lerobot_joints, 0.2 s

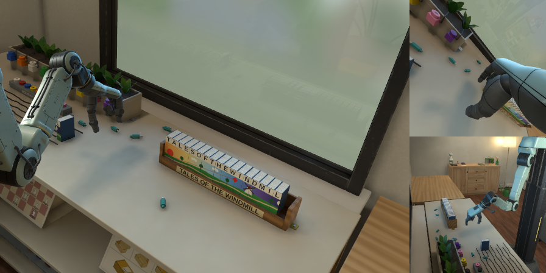R joints -26 10 112 -27 -92 15, 580 139 889, 0 -24 -97, 100 -5 1, 53, tips 19 7 149, 20 105 150, 8 53 89, -13 49 79. Torso joints 642. Base. Camera -246 -746 1591, 73 44 -52, 57 -81 12
{"j1.pos": -25.7, "j2.pos": 10.3, "j3.pos": 112.3, "j4.pos": -27.3, "j5.pos": -92.5, "j6.pos": 15.2, "grip.pos": 46, "thumb_x.pos": 19.0, "thumb_y.pos": 6.8, "thumb_z.pos": 148.6, "index_x.pos": 19.7, "index_y.pos": 104.7, "index_z.pos": 150.3, "middle_x.pos": 8.1, "middle_y.pos": 52.6, "middle_z.pos": 89.3, "ring_x.pos": -13.3, "ring_y.pos": 48.6, "ring_z.pos": 79.2, "t1.pos": 641.9, "forward.pos": 0.0, "left.pos": 0.0, "turn_left.pos": 0.0}

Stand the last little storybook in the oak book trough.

{"j1.pos": -32.6, "j2.pos": 12.5, "j3.pos": 108.8, "j4.pos": -30.6, "j5.pos": -94.3, "j6.pos": 20.8, "grip.pos": 46, "thumb_x.pos": 19.1, "thumb_y.pos": 6.9, "thumb_z.pos": 148.6, "index_x.pos": 19.0, "index_y.pos": 105.5, "index_z.pos": 150.2, "middle_x.pos": 8.1, "middle_y.pos": 52.5, "middle_z.pos": 88.9, "ring_x.pos": -13.3, "ring_y.pos": 48.7, "ring_z.pos": 79.3, "t1.pos": 641.9, "forward.pos": 0.0, "left.pos": 0.0, "turn_left.pos": 0.0}
